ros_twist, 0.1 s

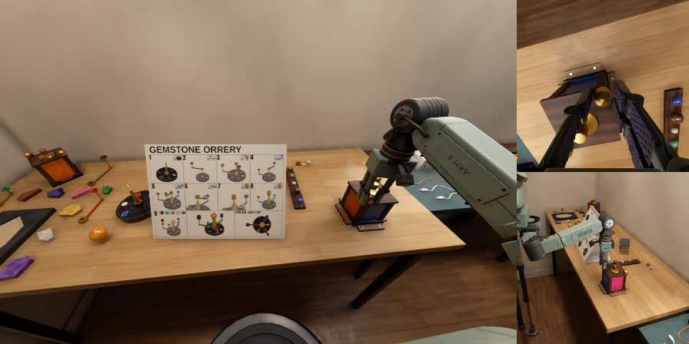R 632 -287 140, 0 0 -100, 5 100 0, 30. Base. Camera 242 9 516, 78 8 -62, 10 -99 0

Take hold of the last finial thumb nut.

twist: {linear: {x: 0.000, y: 0.000, z: 0.000}, angular: {x: 0.00, y: -0.01, z: 0.04}}
gripper: {position: 0.020}
cmd_vel: {linear: {x: 0.000, y: 0.000}, angular: {z: 0.00}}
